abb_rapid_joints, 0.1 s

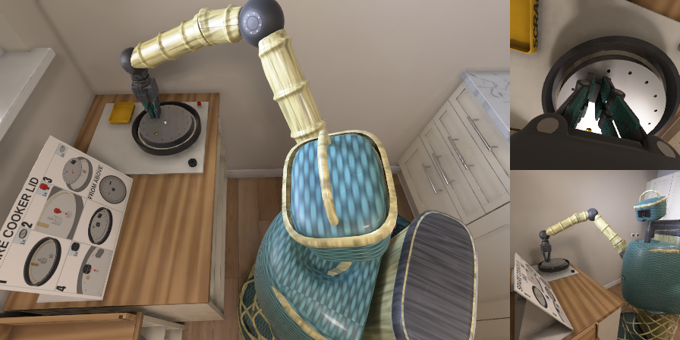R joints 141 19 15 85 -27 -62 75, 838 -293 896, 0 0 -100, -87 -49 0, 12. Torso joints 411. Base. Camera 117 228 1672, 24 -49 -84, -89 -46 1
MoveAbsJ [141.3,18.9,14.9,84.6,-27.4,-62.3,74.6], vmax, fine, tool0;
g_MoveTo 11.7;
Set_torso [411.4];
Set_base [0.0,0.0,0.0];

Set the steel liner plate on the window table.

MoveAbsJ [142.3,19.0,15.5,83.9,-27.2,-64.1,74.8], vmax, fine, tool0;
g_MoveTo 0.0;
